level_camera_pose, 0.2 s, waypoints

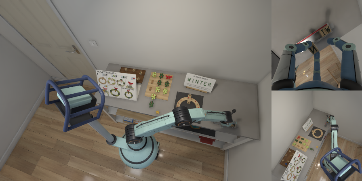R 518 1319 361, 34 93 13, 21 6 -98, 43, tips 0 -24 147, 36 20 147, -20 12 146. Base. Camera 2266, -15 87 47, 99 17 0
R629830340534593513521506402043t500500500i500500500m500500500 B500500500

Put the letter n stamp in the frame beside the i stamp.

R633830341534593513520506402028t500508497m507489495
